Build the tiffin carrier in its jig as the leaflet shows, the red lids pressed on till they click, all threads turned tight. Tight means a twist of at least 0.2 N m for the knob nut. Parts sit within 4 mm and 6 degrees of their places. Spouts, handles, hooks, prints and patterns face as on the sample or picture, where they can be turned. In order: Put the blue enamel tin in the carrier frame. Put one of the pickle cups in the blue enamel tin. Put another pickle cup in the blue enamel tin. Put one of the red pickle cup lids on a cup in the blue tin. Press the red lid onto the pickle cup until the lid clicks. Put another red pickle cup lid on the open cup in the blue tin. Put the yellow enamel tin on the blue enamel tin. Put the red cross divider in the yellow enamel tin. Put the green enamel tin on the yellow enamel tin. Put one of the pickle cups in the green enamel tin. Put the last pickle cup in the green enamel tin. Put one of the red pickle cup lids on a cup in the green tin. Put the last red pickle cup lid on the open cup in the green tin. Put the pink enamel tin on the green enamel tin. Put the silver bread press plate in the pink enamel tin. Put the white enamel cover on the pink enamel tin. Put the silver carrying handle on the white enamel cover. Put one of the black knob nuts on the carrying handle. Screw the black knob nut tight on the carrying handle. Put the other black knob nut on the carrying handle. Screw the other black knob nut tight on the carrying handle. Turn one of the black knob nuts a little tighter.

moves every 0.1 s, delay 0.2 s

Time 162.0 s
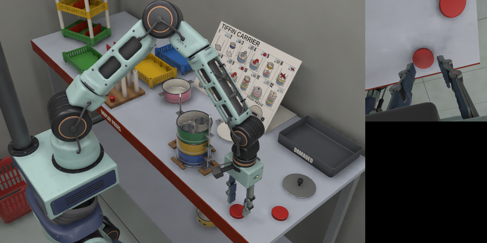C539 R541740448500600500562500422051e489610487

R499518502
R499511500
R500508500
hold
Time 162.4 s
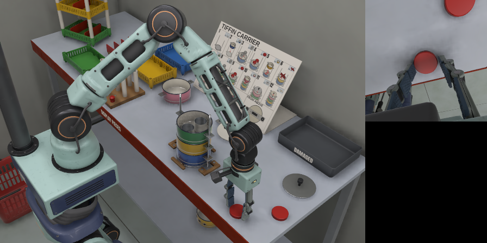C539 R540746449500600500562500422059e491612487

hold
hold
hold
R501503499499500500490
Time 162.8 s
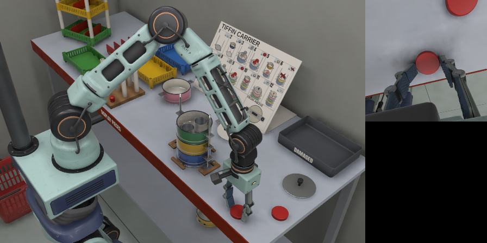C539 R540747449500600500562500422058e492613486

R501503499499500500490
R501503499500500500490
R500505500500500500490
R499506501499500500490
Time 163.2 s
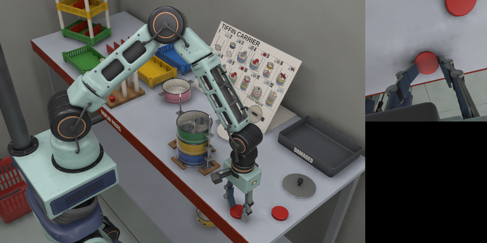C539 R541746449500600500562500422052e492613486

R499506501499500500490
R498509502499500500490
R498510503499500500490
R498511503499500500490
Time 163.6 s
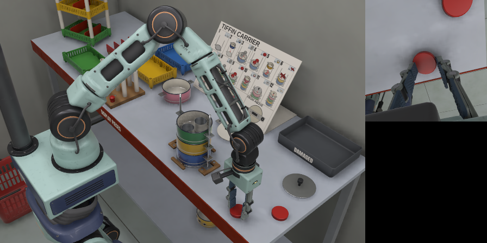C539 R541745448500600501562501422044e491613486

R498511503499500500490
R497512504499500501490
R497512504499500501490
R497512504499499500490
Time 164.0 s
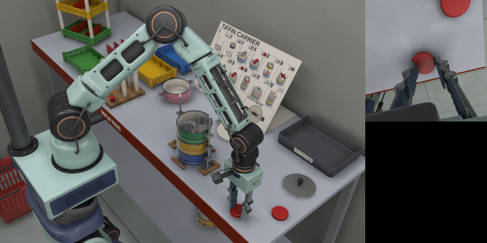C539 R541744448500600501562501421038e491612485

R497512505499499500490
R496512505499500501490
R496513505499500501490
R501501500500500500490
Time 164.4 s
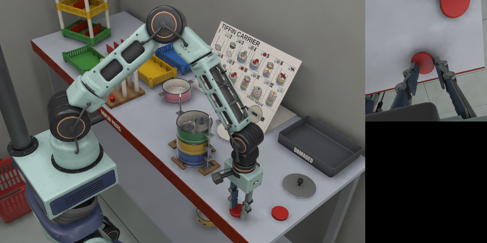C539 R542744447501600501562500422035e491612485

R501501500500500500490
R501503500499500499490
R500500501499500499490
R500499500499500500490
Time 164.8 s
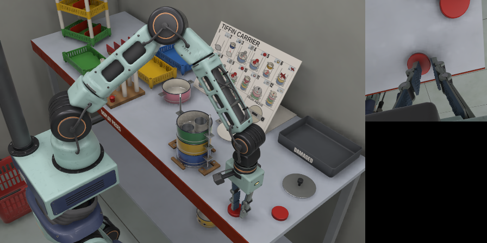C539 R542745448500600502562501422023e491612485

R500500500500500500493
R500500500500500500493
hold
R500500500500500500540
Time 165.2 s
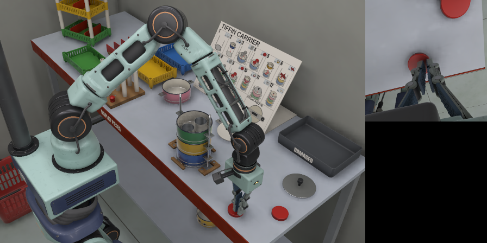C539 R542744448500600501562500421004e491612485

R500500500500500500540
R500500500500500500540
R500500500500500500540
R500501500500500500538
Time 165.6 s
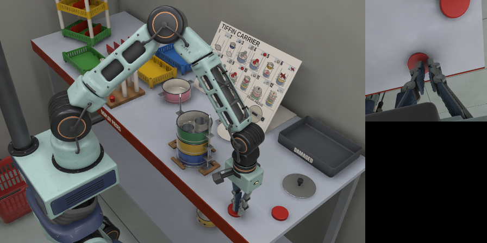C539 R542744448500600501562500421022e491612485

hold
R500500500
hold
hold
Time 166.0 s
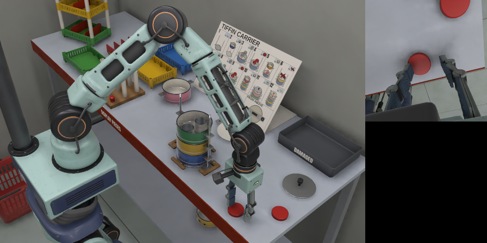C539 R542744448500600501562500421060e491612485

R498497502499500500500
R496494505
R496489504
R498487501
R500491500
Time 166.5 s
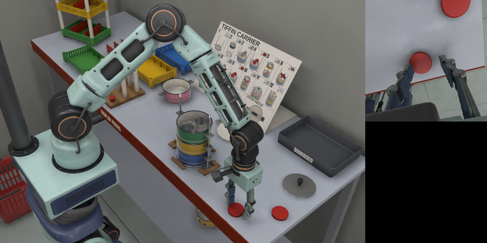C539 R541743449500600500562500421060e490611486

R500497500
hold
hold
R498509502500499501500
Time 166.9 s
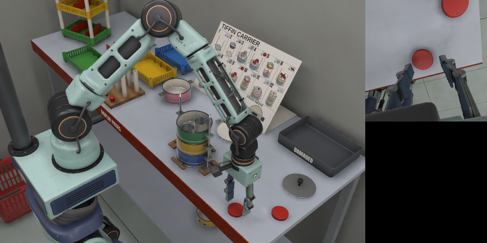C539 R541739449500600500562500421060e488609487

R496517504
R497520504
R498516502
R499510501
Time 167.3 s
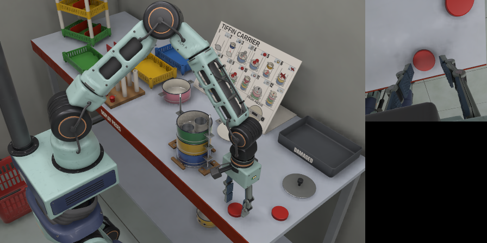C539 R540743450499600500563500422060e489610487

hold
hold
R500500500500500500460
R500500500500500500460
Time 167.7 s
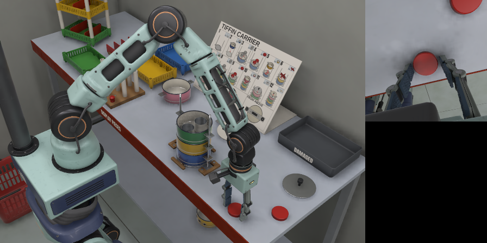C539 R539747450500600500563500422060e491613486

R500500500500500500460
R500501500500500500460
R500501500500500500490
R500501500500500500490
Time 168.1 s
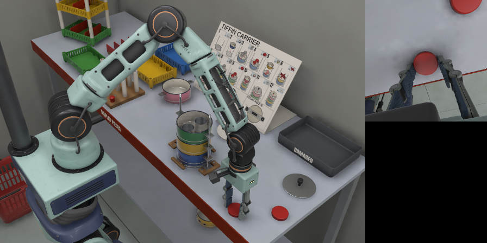C539 R539747450500600500563500422050e491612487

R500501500500500500490
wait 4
R500491501
R499479504e489490506
R496466510e480482511
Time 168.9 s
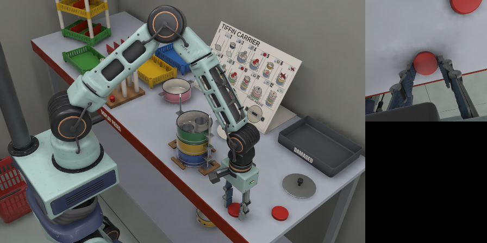C539 R539747450499600500563500422050e490612487

R493458518e472477512
R491455523e467475512
R490453525501500501500e464476510
R489453525
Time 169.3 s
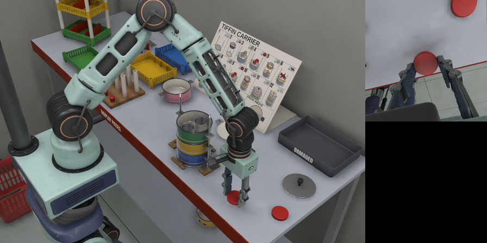C539 R538734455500600500563500422050e482605490

R489453525
R490453525
R490453525
R490453526
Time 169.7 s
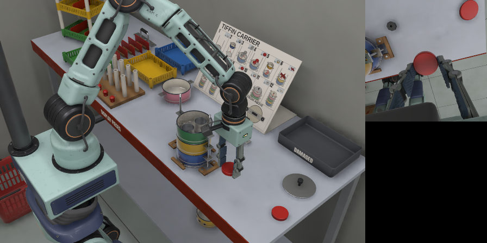C539 R534714465500600500562500422050e465594493

R489455527e469486494
R488459532
R486465538
R483474542500500501500
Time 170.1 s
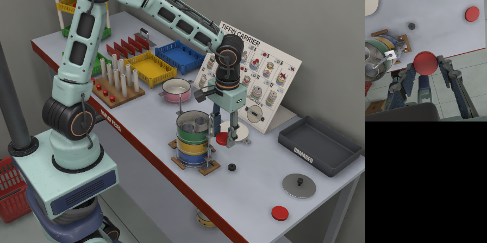C539 R529691478500600500562500422050e447585489

R482483546
R481494550
R481505550
R483521543
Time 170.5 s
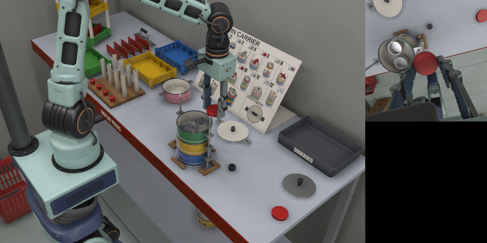C539 R523682494500600500562500422050e440583486

R486534534e501507524
R492542521
R497542510
R499532502
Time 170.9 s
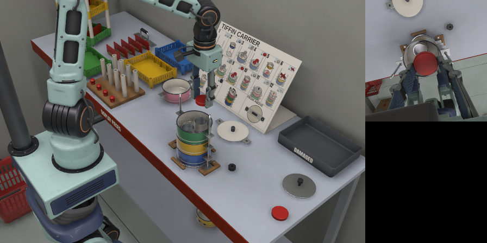C539 R515689513500600499562500422050e438584492

R500521500
R500509500
hold
hold
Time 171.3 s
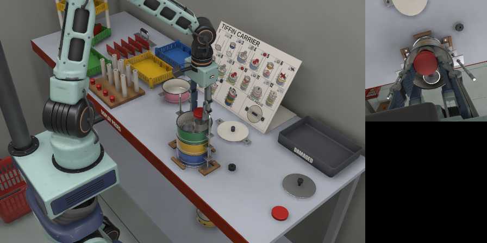C539 R514704516500600500562500422050e441587500

hold
R500507499
R501514498
R501515499
